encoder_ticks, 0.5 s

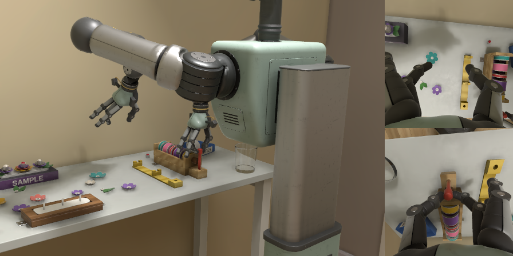R joints 106 25 -115 113 -68 6 86, 462 -103 110, 0 -1 -100, 0 100 -1, 13, tips 0 -17 144, 23 80 145, 0 13 146, -23 84 143. L joints 109 30 -107 100 -69 -12 -111, 648 135 218, 47 -1 -88, -1 -100 1, 68, tips 0 44 145, 23 -103 129, 0 -42 146, -23 -102 129. Torso joints 830. Base. Camera -819 980 585, 75 -62 -23, -63 -78 3
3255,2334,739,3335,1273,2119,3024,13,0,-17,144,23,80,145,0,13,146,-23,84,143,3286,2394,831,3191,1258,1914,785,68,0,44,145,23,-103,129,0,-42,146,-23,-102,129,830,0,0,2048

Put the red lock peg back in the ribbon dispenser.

3236,2331,731,3328,1282,2099,3019,0,0,-8,141,23,80,145,0,0,141,-23,83,143,3286,2394,831,3191,1258,1914,785,68,0,44,145,23,-102,130,0,-41,146,-23,-102,129,830,0,0,2048
